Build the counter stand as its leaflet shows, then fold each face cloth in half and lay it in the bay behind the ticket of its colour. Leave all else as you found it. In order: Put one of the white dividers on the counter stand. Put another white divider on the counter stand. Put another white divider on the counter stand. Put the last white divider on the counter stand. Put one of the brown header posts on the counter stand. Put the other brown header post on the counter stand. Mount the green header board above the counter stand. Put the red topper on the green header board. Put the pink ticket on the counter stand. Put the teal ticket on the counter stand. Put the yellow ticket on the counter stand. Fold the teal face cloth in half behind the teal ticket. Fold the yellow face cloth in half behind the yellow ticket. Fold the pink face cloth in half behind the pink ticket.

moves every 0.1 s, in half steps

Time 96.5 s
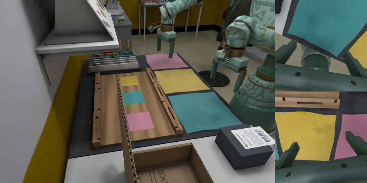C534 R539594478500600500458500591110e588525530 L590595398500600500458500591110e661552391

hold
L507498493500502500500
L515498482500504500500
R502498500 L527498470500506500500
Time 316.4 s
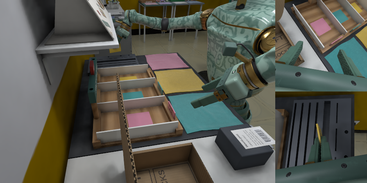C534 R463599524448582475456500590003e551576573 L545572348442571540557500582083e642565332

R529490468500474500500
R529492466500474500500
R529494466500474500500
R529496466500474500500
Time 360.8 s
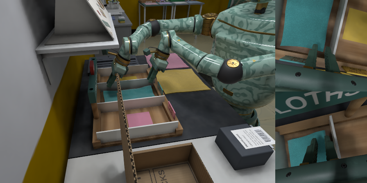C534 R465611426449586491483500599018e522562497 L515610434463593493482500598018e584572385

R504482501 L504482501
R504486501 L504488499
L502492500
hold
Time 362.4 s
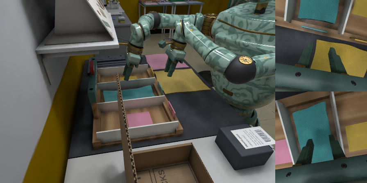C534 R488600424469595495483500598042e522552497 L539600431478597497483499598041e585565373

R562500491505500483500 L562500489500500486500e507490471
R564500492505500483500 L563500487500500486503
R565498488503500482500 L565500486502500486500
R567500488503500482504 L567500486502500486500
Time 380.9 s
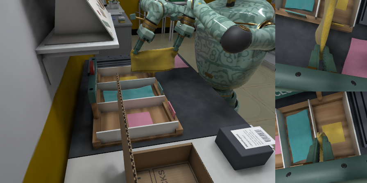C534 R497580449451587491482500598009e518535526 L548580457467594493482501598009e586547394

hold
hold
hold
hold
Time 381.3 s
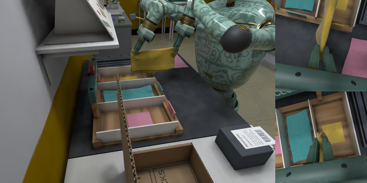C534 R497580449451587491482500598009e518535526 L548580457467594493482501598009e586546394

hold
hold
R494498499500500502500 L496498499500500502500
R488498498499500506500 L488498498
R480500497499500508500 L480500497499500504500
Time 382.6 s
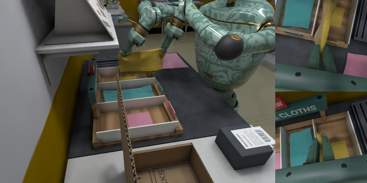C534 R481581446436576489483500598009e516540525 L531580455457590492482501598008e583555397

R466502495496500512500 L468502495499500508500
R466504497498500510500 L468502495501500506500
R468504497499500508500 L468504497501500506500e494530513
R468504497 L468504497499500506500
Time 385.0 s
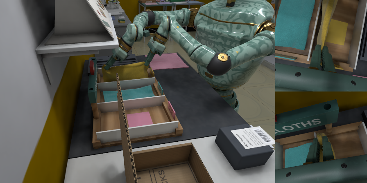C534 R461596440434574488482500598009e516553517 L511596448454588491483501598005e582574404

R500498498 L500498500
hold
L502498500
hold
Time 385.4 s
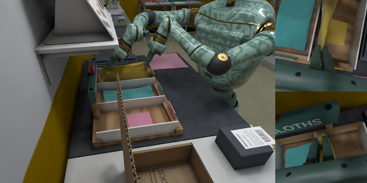C534 R461596440434574488482500598009e516553516 L511596448454588491483501598005e582574404

hold
hold
hold
L502498500
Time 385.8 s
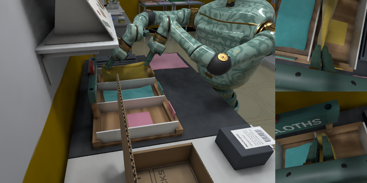C534 R461596440434574488482500598009e516553516 L511596448454588491483501598005e582574404

hold
hold
hold
hold
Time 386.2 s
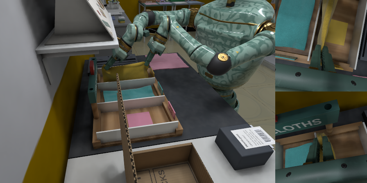C534 R461596440434574488482500598009e516553516 L511596448454588491483501598005e582574404

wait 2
R501502496 L503500496502500498500
R503506492500500498500 L505504491
R503510490501500496500 L506510489
R503512494 L503512492500500498500
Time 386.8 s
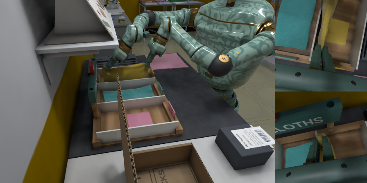C534 R461597439435575489482500598009e517554515 L512597447454589492483500598005e583575403

R501516504498500498500 L501514504
R498518514501500496500 L500516514500500498500
R497516520501500496500 L499516518500500498500
R497512520501500496500 L499514520
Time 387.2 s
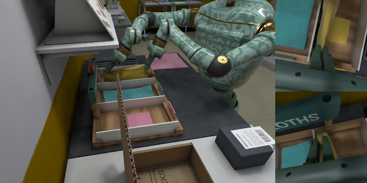C534 R461601441437577489482500598009e516556517 L511601449456589492483500598005e582577404

R497510522 L499512522500500498500
R497512522500500498500 L499512522
R497514522500500498500 L499512522502500498500
R497514520501500496500 L499512520
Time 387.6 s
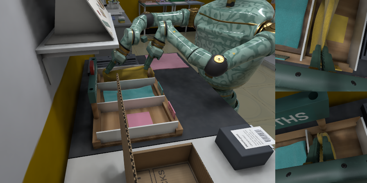C534 R460604446439578489482500598009e515557521 L511604453457590493482500598005e581578408

R497514518 L499512520500500498500
R497514520500500498500 L499512520
R499514520501500496500e496498512 L497514520500500498500
R497512520 L497514520
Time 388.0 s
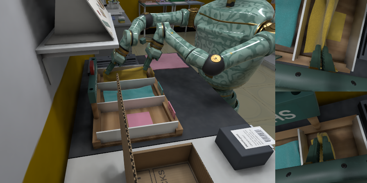C534 R459608450441580489482500598009e514558524 L510607458459591493482500598005e580579412

R497512518500500498500 L499512520500500498500
R497514518501500496500 L499512518
R498508512 L500508510
hold
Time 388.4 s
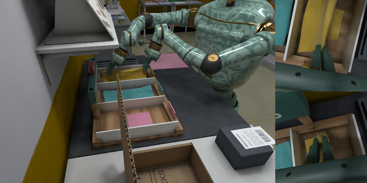C534 R459610453443581489482501598009e514559527 L509610461460591493482500598005e579580415

L502498500
hold
L502500502
R499504508 L501506508500500498500
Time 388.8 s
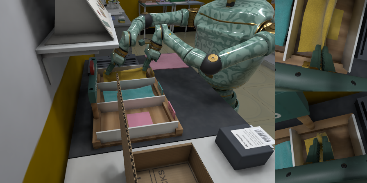C534 R459610453443581489482501598009e514559527 L509610461460591493482500598005e579580415

R498512516500500498500 L500512516
R497516520501500496500 L497514520500500498500
R497516518501500496500 L497514520
R499514518 L499514518502500498500
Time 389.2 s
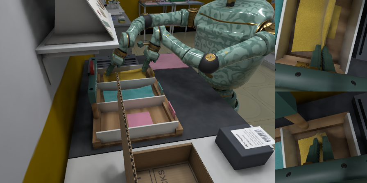C534 R458614457445583490482501598009e513560530 L508614465462592493482500598005e579581419

R499514518501500496500 L499514518
R497514520 L499514518500500498500
R497514518501500496500 L499514518
R497516518501500496500 L499514520500500498500
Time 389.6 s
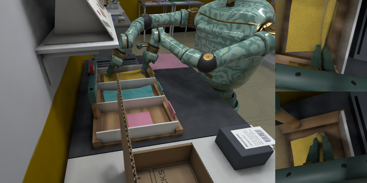C534 R457618461447584490482501598009e513562533 L508617469463593493482500598005e578582423

R497516518 L497516518
R497514518500500498500 L497514518500502498500
R498512516501500496500 L500512516
R498508512 L500508512
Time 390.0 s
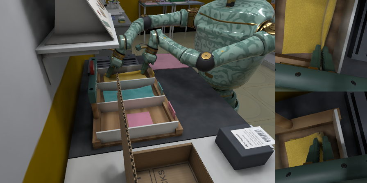C534 R457621465449586490482501598009e513563536 L507621473464593494483500599005e578582427

R501506508 L501506508502500498500
hold
L502500502500500500500
hold
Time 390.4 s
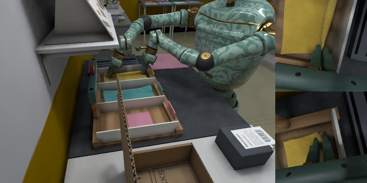C534 R457622466449586490482501598009e513564537 L507621474465593494483500598005e578582428

hold
R500500500502500500510 L500500500500500500513
hold
hold
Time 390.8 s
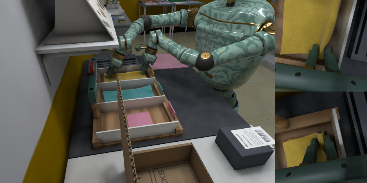C534 R457622466449586491482500598019e513564536 L507621474465593494483500598018e578582428

R502498502500500500497
L502498500
R500498500
hold
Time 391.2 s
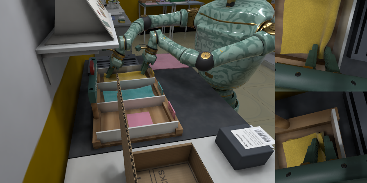C534 R456622466449586491482500598016e513564536 L507621474465593494483500598018e578582428

hold
R502498500
R502494500500500500503 L502494502
R502488502 L502490502
R502484502 L502484502
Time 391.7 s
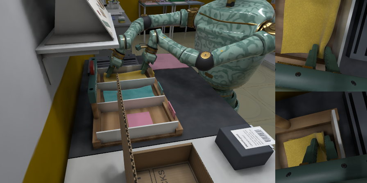C534 R457620466449586491482500598019e513563536 L507620474465594494483500598018e578582428

R504480501500500500497 L504480501
R504476501 L504476501
R504474503 L504476501
R504476503 L504476503
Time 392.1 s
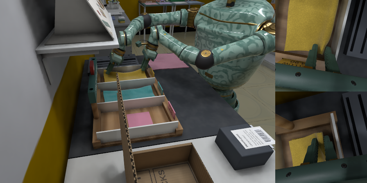C534 R457615466449586491482500598016e513561537 L508615474465593494483500598018e577580428

R504476501 L504476503
R504476501 L504476501
R504476501500502500503 L504476501
R504476501 L504478501
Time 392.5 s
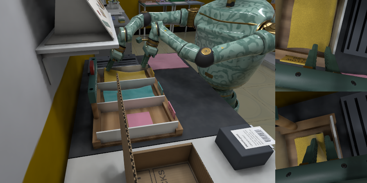C534 R458610466450586491483500599019e513559538 L508610474465593494483500599018e576577428

R504478501502500500497 L504480501
R504482501 L504484501
R504488501 L504488501
R502494500 L502492500
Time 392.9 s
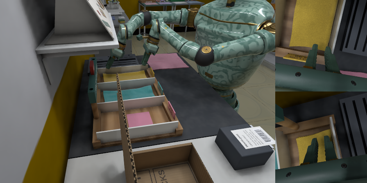C534 R458607466449586492483499599016e513557538 L509607474465593494483500598018e576576428

hold
hold
L502500500
R502498500500500500503
hold
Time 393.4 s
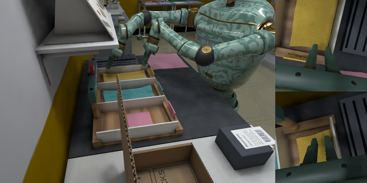C534 R458607466449586492483499599019e513557538 L509607474465593494483500598018e576575427

hold
R510490502498500498503 L510490502500500500504
R518478503499500496511 L520478503500500498512
R529468507501500492500e501474508 L530468503501498496500
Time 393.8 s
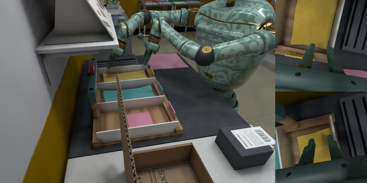C534 R460605466451587491483500598030e513556539 L511605475466594494483500599030e576575427

R539464508502500488505e502470512 L540466502501500494505
R547476509502500486500e502474512 L548476503502502490500
R553490510503502482503e502484512 L554488504502502488503
R557496511503504480500 L558496503502502486500
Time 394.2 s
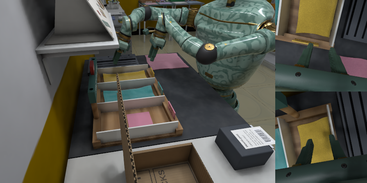C534 R470600468460591492483501599038e513550542 L521600475471596495483500599038e576571422

R559500509503504480500 L562500503502504486500
R561500509503504480500 L564500504500504484500
R563500512503506478505 L564500502500504484505e503486478
R565500512503506478500 L566500502502504484500e506490475
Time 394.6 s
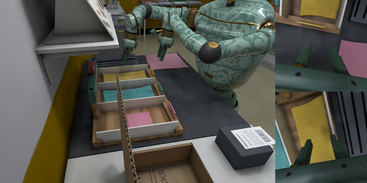C534 R483600470474596495487501599043e514548544 L535600476481598497486500599043e576568416

R569500511503504478503 L569502500502504484503e504486476
R571502513503504478500 L571500501500506484500e503482478
R571502513503504478500 L571500501500506484500e505484479
R569498511503504480500 L571500501502504486500e505486481
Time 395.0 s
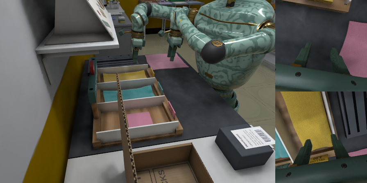C534 R498600473489599497490501599046e514546546 L550600476491600499490500600046e578564411

R565498510503504482504 L567500500502502486504e505488481
R551500508502504484500 L553500500502502488500e504490486
R537500508502502488500 L536500500501502492500e503494492
R521500505 L520500499
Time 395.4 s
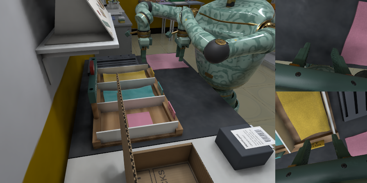C534 R510600474499600499492501600050e515544547 L561600476498600500492500600050e579563408

hold
L502500500498500498500
hold
hold
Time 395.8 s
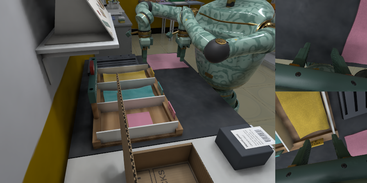C534 R510600475500600499492501600050e515544547 L562600476500600500492500600050e579562408

hold
B497497501
B492491503
B487485504
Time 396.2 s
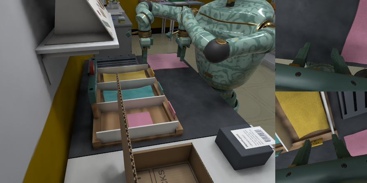C534 R511601476500600500492501600050e515544549 L563600477500600500492500600050e579562410

B482480505
B477475507
B473471509
B470467510
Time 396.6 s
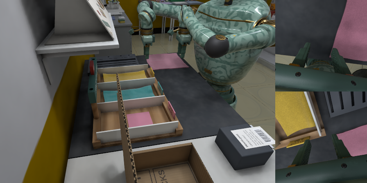C534 R514600488500600499490501599050e517544560 L566600490500600500490500599050e584562423

B468465511
B466463511
B465462511
B466463511
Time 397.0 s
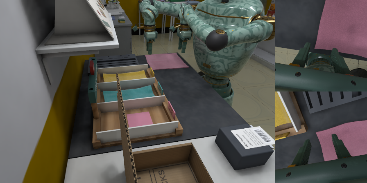C534 R520600505500600499486501599050e520544578 L571600509500600500486500599050e592562442

B468464510
B470466510
B473470509
B476475507
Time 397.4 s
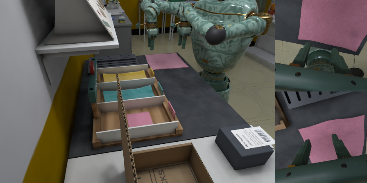C534 R523600521500600499483501599050e521544593 L575600526500600500483500599050e597562460

B481479506
B486485505
B491491503
hold
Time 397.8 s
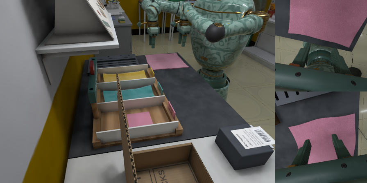C534 R525600528500600499482501598050e522544601 L577600535500600500482500598050e600562469

hold
R500500498
hold
hold
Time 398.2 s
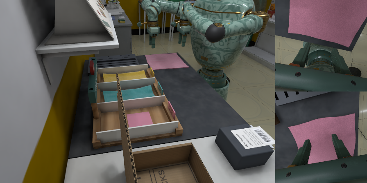C534 R525600528500600499482501598050e522544601 L577600535500600500482500598050e600562469

hold
hold
R500506502 L500506502
R500514502 L500516502
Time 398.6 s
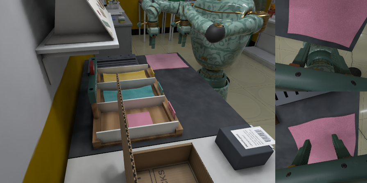C534 R525602528500600499482501598050e522544601 L577601535500600500482500598050e600563469

R498526502 L497526504
R496534501 L497532504
R496538501 L497538506
R496540501 L497540504e505544507
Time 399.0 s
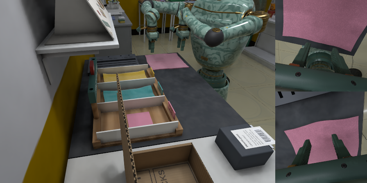C534 R524609528500600499482501598050e521549601 L576609536500600500482500598050e600568470

R497542504 L497540504
R498540502 L499540504
R500540502502500500500 L500542502
R500542500 L500542500
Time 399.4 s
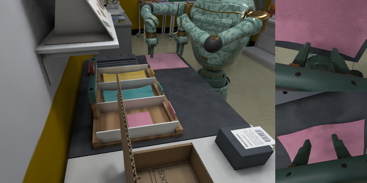C534 R524619529500600500482500598050e521554600 L575619536500600500482500598050e602577471

R500540500 L502538500502500500500e512542502
R502534500 L502536500e512542504
R502526502 L502528500e510528503
R502518500 L502518500e506516503
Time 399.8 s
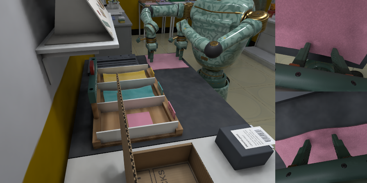C534 R524626529500600501482500598050e521559600 L575626536500600500482500598050e604585472

L502508500e504508503
R500502500 L500502500
hold
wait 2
R502500500 L502500500
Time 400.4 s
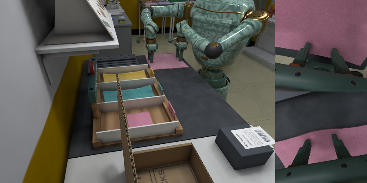C534 R524627529500600500482500598050e521559600 L575627536500600500482500598050e605587472

R502502500 L502504500
R502504500
R500506502 L500504500
R500506502 L500504500
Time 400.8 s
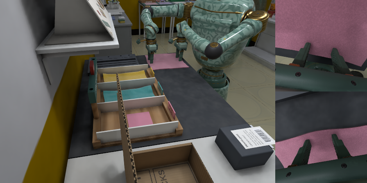C534 R524628529500600500482500598050e521560600 L575628536500600500482500598050e605587472

R500504500 L500504500
R500504500 L500504500
L500504500
hold
R500506502500500500494 L500504500500500500494
